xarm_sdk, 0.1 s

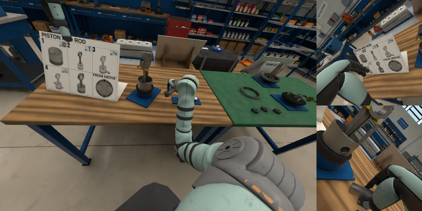R 485 -430 79, 25 -14 -96, 87 -39 29, 9, tips 13 23 105, 14 52 106, 5 37 53. L 464 -58 398, 0 0 -100, -100 0 0, 81, tips 13 10 103, 18 -89 104, 3 -90 105. Base. Camera 160 -53 463, 50 -48 -72, -59 -80 11
right.set_servo_cartesian([485.4, -429.7, 79.4, 163.4, 1.3, 65.5])
right.set_gripper_position(96)
right.move_thumb(13.2, 23.0, 104.5)
right.move_index(13.6, 52.0, 105.6)
right.move_middle(5.4, 37.4, 52.8)
left.set_servo_cartesian([463.9, -58.1, 397.5, 179.9, 0.1, -90.0])
left.set_gripper_position(850)
left.move_thumb(12.7, 10.3, 103.3)
left.move_index(17.8, -89.0, 104.3)
left.move_middle(3.5, -89.5, 105.3)
base.move(0.0, 0.0, 0.0)

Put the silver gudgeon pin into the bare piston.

right.set_servo_cartesian([489.1, -423.8, 81.3, 166.6, -4.8, 59.8])
right.set_gripper_position(0)
right.move_thumb(15.0, 36.0, 101.4)
right.move_index(15.0, 40.1, 101.6)
right.move_middle(5.4, 37.9, 52.2)
left.set_servo_cartesian([463.8, -58.3, 397.5, 179.9, 0.1, -90.0])
base.move(0.1, 0.0, 0.0)
